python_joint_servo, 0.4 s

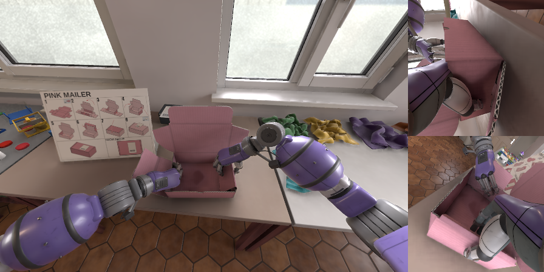R joints 63 37 -42 102 79 -76 -47, 457 -82 851, 2 4 -100, 2 100 4, 32, tips 15 15 124, 21 60 125, 4 63 126, -13 60 122. L joints 41 56 -49 122 17 -23 -37, 473 121 836, 84 1 -54, -1 100 0, 0, tips 14 -37 124, 20 -49 125, 4 -49 125, -13 -49 122. Torso joints 420. Base. Head 0 43. Camera 170 1 1307, 73 0 -68, 0 -100 0
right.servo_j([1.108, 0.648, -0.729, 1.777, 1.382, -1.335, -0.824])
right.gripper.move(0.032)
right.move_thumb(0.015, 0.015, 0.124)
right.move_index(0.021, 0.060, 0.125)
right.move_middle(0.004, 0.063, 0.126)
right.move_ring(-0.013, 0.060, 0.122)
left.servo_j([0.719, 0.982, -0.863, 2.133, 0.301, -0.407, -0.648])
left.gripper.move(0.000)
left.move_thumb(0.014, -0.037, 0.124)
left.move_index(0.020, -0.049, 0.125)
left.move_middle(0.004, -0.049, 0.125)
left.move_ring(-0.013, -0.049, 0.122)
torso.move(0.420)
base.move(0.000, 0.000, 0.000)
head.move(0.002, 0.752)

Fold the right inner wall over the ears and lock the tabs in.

right.servo_j([1.104, 0.646, -0.730, 1.769, 1.377, -1.339, -0.827])
right.gripper.move(0.018)
right.move_thumb(0.015, 0.018, 0.124)
right.move_index(0.021, 0.059, 0.125)
right.move_middle(0.004, 0.058, 0.125)
right.move_ring(-0.012, 0.059, 0.122)
left.servo_j([0.718, 0.985, -0.864, 2.122, 0.301, -0.389, -0.652])
left.move_thumb(0.019, -0.069, 0.108)
left.move_index(0.019, -0.029, 0.114)
left.move_middle(0.005, -0.040, 0.120)
left.move_ring(-0.012, -0.045, 0.120)
torso.move(0.419)
